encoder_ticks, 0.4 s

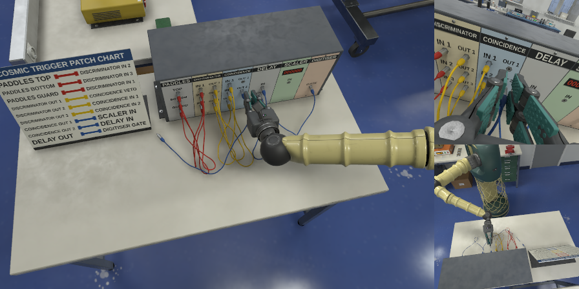R joints 116 58 45 102 19 60 108, 911 -525 199, 82 -46 -34, -49 -87 -1, 11. Torso joints 680. Camera 594 -69 989, 31 -31 -90, -67 -74 2
3368,2709,2556,3209,2266,2735,3278,11,680

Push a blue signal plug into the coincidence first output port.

3367,2712,2554,3209,2264,2734,3279,0,680
